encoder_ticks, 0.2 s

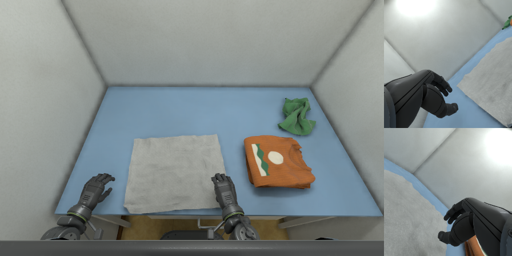R joints -37 19 -29 120 -74 -24 76, 316 -84 875, 56 11 -82, 80 17 57, 24, tips 12 21 104, 17 58 105, 4 58 105, -11 58 102, -23 60 92. L joints -51 40 1 116 55 13 -25, 316 298 874, 56 -12 -82, -80 17 -57, 24, tips 13 -21 104, 18 -58 105, 4 -57 105, -11 -58 102, -23 -60 92. Torso joints 839. Base. Head 0 54. Camera 127 3 1498, 58 0 -82, 0 -100 0
1623,2267,1713,3415,1203,1778,2913,24,12,21,104,17,58,105,4,58,105,-11,58,102,-23,60,92,1467,2502,2057,3364,2678,2192,1768,24,13,-21,104,18,-58,105,4,-57,105,-11,-58,102,-23,-60,92,839,0,0,2048,2048,2668

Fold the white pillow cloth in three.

1615,2267,1717,3418,1189,1782,2925,24,12,20,104,18,58,105,4,58,105,-11,58,102,-23,60,91,1458,2501,2060,3370,2676,2197,1767,24,13,-21,104,18,-58,105,4,-57,105,-10,-58,103,-23,-60,92,839,30,14,2048,2048,2668
